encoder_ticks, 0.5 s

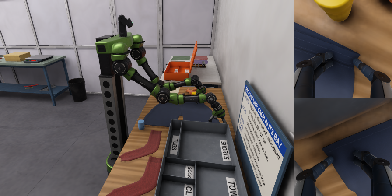R joints -2 47 48 -14 -59 -157, 789 -210 18, -3 1 -100, -96 29 3, 49, tips 0 -33 146, 12 33 147, -12 33 147. L joints -5 26 84 -16 -75 -155, 676 194 18, -2 -1 -100, 94 35 -2, 49, tips 0 33 145, 12 -33 146, -12 -32 146. Torso joints 537. Base. Camera 582 -1506 849, -22 88 -42, 97 22 -5
2020,2584,2594,1894,1379,257,49,0,-33,146,12,33,147,-12,33,147,1988,2348,3006,1864,1192,282,49,0,33,145,12,-33,146,-12,-32,146,537,0,0,2048

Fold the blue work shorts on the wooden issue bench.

2018,2567,2622,1895,1365,256,33,0,-24,146,12,25,147,-12,24,147,1985,2339,3014,1864,1185,284,33,0,25,145,12,-24,146,-12,-23,146,537,0,0,2048
